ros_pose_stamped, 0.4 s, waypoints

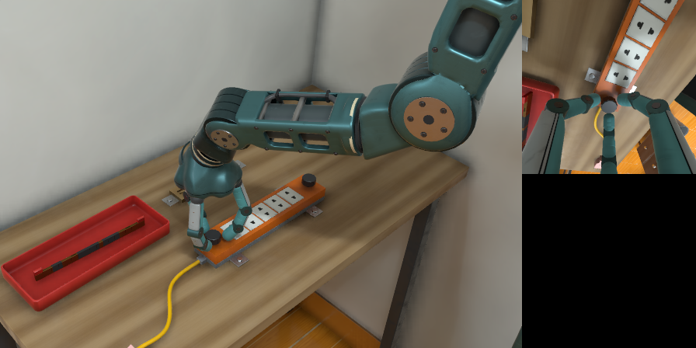R 397 113 47, -11 0 -99, -99 6 11, 30, tips 0 -24 152, 20 12 152, -20 12 152. Base. Camera -174 577 733, 57 -56 -61, -67 -74 5
pose: {position: {x: 0.3971, y: 0.1133, z: 0.0472}, orientation: {x: 0.683, y: -0.729, z: -0.038, w: 0.037}}
gripper: {position: 0.0302}
thumb: {thumb_x: 0.0000, thumb_y: -0.0238, thumb_z: 0.1518}
index: {index_x: 0.0201, index_y: 0.0116, index_z: 0.1520}
middle: {middle_x: -0.0201, middle_y: 0.0116, middle_z: 0.1522}
base: {forward: 0.0000, left: 0.0000, turn_left: 0.000}

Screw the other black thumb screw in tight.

pose: {position: {x: 0.3977, y: 0.1127, z: 0.0475}, orientation: {x: 0.784, y: -0.619, z: -0.032, w: 0.040}}
thumb: {thumb_x: 0.0000, thumb_y: -0.0232, thumb_z: 0.1517}
index: {index_x: 0.0192, index_y: 0.0111, index_z: 0.1520}
middle: {middle_x: -0.0198, middle_y: 0.0119, middle_z: 0.1521}
base: {forward: -0.0005, left: 0.0000, turn_left: 0.000}
